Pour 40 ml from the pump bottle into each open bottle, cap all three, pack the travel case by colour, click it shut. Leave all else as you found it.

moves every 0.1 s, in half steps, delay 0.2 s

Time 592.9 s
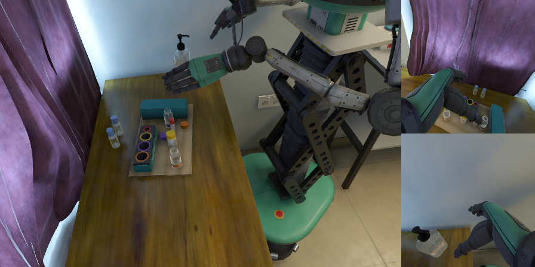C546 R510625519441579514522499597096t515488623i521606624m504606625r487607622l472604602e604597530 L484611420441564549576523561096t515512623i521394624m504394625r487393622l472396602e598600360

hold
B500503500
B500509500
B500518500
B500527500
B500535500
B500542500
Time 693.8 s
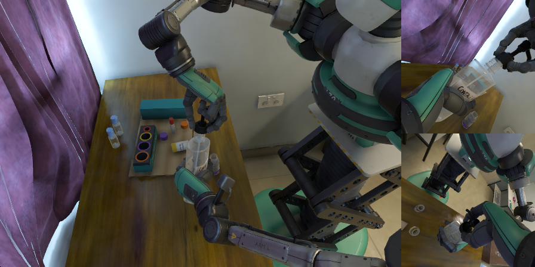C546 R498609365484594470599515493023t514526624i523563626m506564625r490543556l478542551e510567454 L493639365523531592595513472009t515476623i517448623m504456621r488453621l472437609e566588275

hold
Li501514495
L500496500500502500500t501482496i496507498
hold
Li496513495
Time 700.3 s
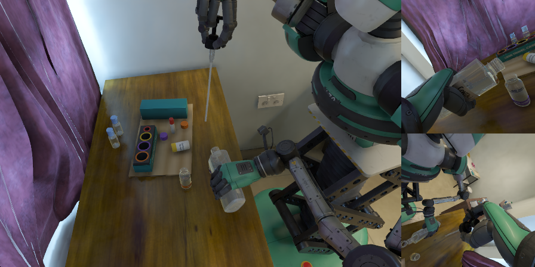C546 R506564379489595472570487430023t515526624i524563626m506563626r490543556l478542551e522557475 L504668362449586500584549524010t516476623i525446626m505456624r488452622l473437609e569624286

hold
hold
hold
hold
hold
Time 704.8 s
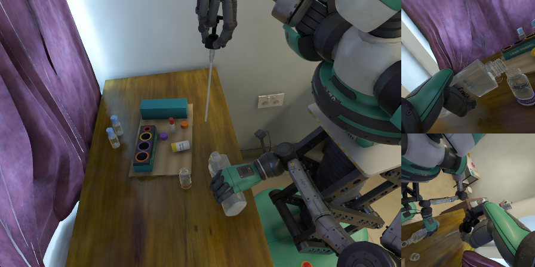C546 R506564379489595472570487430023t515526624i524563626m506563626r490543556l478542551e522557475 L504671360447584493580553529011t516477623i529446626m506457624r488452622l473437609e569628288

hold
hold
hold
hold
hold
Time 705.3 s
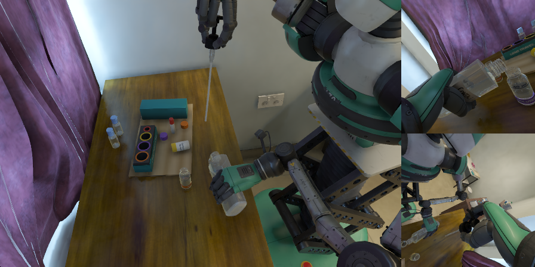C546 R506564379489595472570487430023t515526624i524563626m506563626r490543556l478542551e522557475 L504671360447584493580553529011t516477623i529446626m506457624r488452622l473437609e569628288

hold
Rt502525492m500488494
hold
hold
hold
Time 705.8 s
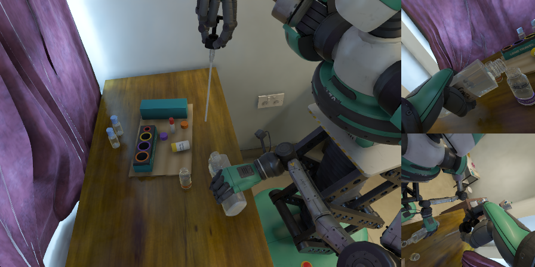C546 R506564379489595472570487430023t515525624i524563626m506563625r490543556l478542551e522557475 L504671360447584493580553529011t516477623i529446626m506457624r488452622l473437609e569628288

hold
hold
hold
hold
hold
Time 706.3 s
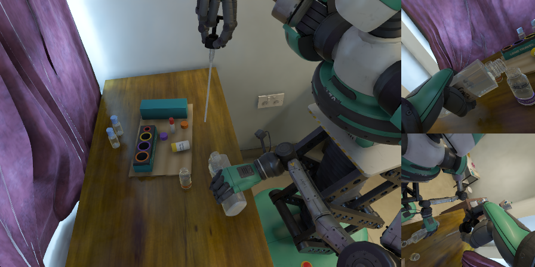C546 R506564379489595472570487430023t514525624i524563626m506563625r490543556l478542551e522557475 L504671360447584493580553529011t516477623i529446626m506457624r488452622l473437609e569628288

hold
hold
hold
hold
hold
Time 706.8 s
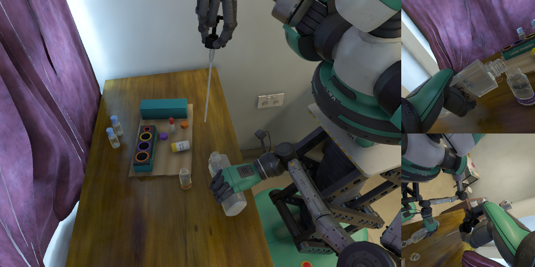C546 R506564379489595472570487430023t514525624i524563626m506563625r490543556l478542551e522557475 L504671360447584493580553529011t516477623i529446626m506457624r488452622l473437609e569628288

hold
hold
L500494500494500498500
L500488500487500496500
L500486500483500493500e481490507
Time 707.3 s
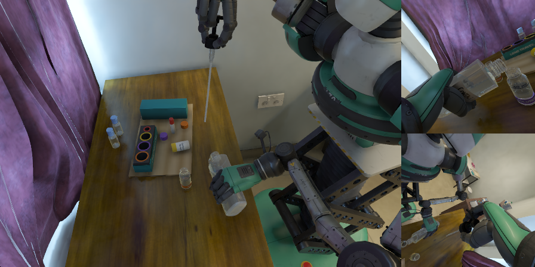C546 R506564379489595472570487430023t514525624i524563626m506563625r490543556l478542551e522557475 L504671360447585492580553529011t516477623i529446626m506457624r488452622l473437609e569628289

L502486499483500493500e481488509
L502486501483500495500
L500486500485500496500
L500486500487500496500
L500488500490500497500
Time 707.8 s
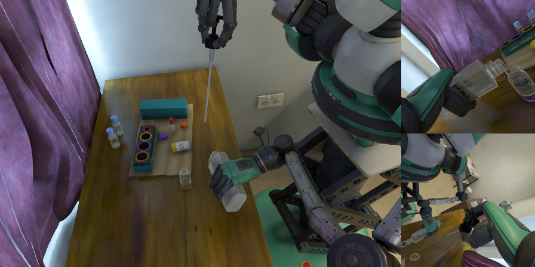C546 R506564379489595472570487430023t514525624i524563626m506563625r490543556l478542551e522557475 L504668360451585480582553521011t516477623i529446626m506457624r488452622l473437609e565626291

L500492500494500498500
hold
L500498500498500499500
L500498500
hold
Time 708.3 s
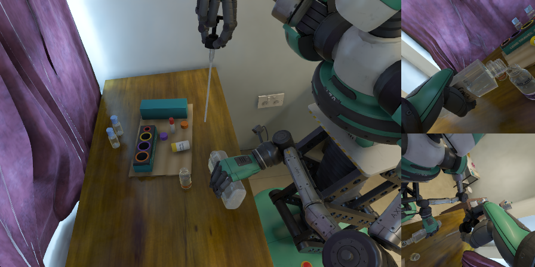C546 R506564379489595472570487430023t514525624i524563626m506563625r490543556l478542551e522557475 L504666359452584474583552517011t516477623i529446626m506457624r488452622l473437609e563625292

hold
L502508501510500503500
L502518501519500505500
L502520499523500506500
L500516500523500506500
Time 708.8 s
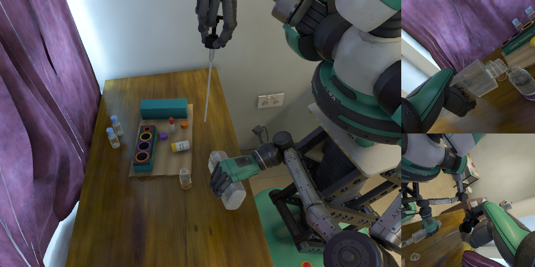C546 R506564379489595472570487430023t514525624i524563626m506563625r490543556l478542551e522557475 L504667359451585478583553520011t516477623i529446626m506457624r488452622l473437609e564626292

L499512502519500505500e511502489
L501508502515500504500
hold
L500500500
hold
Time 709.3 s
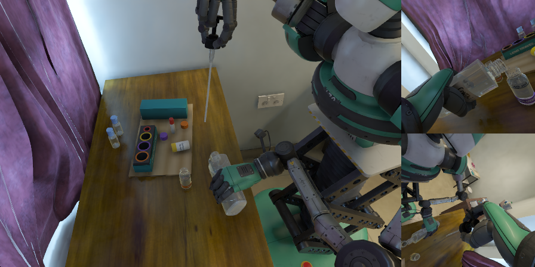C546 R506564379489595472570487430023t514525624i524563626m506563625r490543556l478542551e522557475 L504671360447585493580552529011t516477623i529446626m506457624r488452622l473437609e568627289

hold
hold
hold
hold
hold
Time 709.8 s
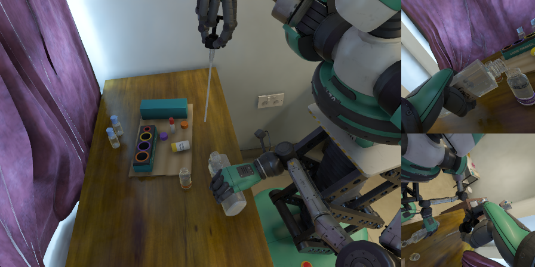C546 R506564379489595472570487430023t514525624i524563626m506563625r490543556l478542551e522557475 L504671360447585493580552529011t516477623i529446626m506457624r488452622l473437609e568627289

hold
hold
hold
hold
hold
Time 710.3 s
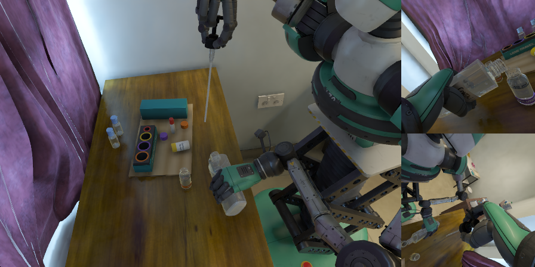C546 R506564379489595472570487430023t514525624i524563626m506563625r490543556l478542551e522557475 L504671360447585493580552529011t516477623i529446626m506457624r488452622l473437609e568627289

hold
hold
hold
hold
hold
